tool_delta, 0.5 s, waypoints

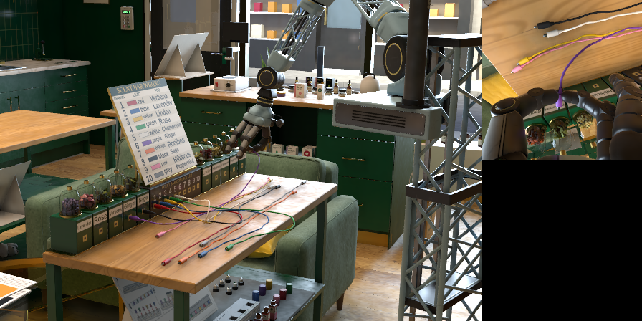R 50 563 2646, -23 97 1, -67 -15 -72, 4, tips 0 -17 157, 30 95 176, 0 10 159, -30 94 177. Base. Camera 1569, 0 22 98, 100 -2 0

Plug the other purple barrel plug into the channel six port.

R554606491482508487496t500514491i500500500m500478485r500499500 B500500500
